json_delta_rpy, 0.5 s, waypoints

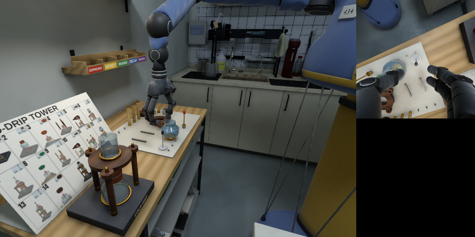R 770 -237 159, -1 0 -100, 86 51 -1, 55, tips 0 -39 176, 15 38 178, -15 38 178. Base. Camera 873 517 492, -21 -89 -40, -97 23 1

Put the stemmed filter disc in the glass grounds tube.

{"arm": {"position": {"x": 0.5, "y": 1.9, "z": -14.0}, "rotation": {"roll": -0.1, "pitch": 0.0, "yaw": 0.0}, "thumb": {"thumb_x": 0.0, "thumb_y": -0.6, "thumb_z": 0.0}, "index": {"index_x": 0.0, "index_y": 0.1, "index_z": 0.0}, "middle": {"middle_x": 0.0, "middle_y": -0.2, "middle_z": -0.1}}}
